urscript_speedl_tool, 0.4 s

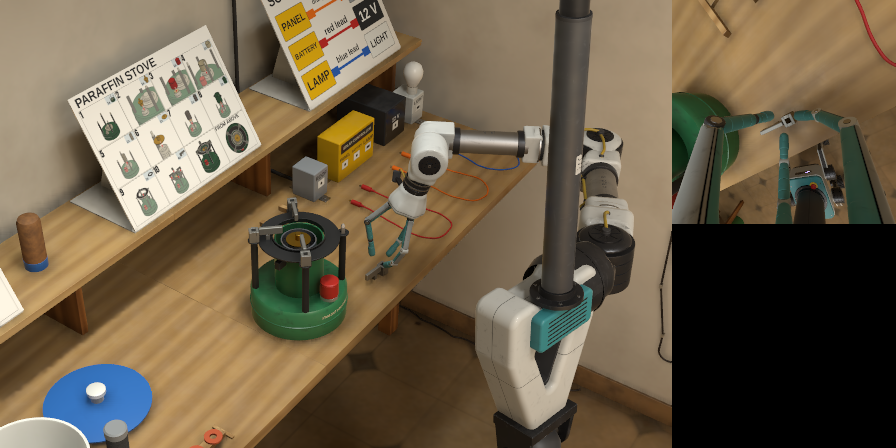R 136 1484 1891, -29 96 3, 94 30 -18, 35, tips 0 -24 199, 21 12 200, -20 12 200. Base. Camera 1534, 1 59 80, 100 -2 0

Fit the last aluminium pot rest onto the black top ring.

speedl(in_tool([-0.002, 0.019, 0.045, 0.00, 0.00, 0.00]), a=5)
rq_move(204)
set_thumb([0.000, 0.000, 0.000])
set_index([0.000, 0.000, 0.000])
set_middle([0.000, 0.000, 0.000])
set_base([0.000, 0.000, 0.000])
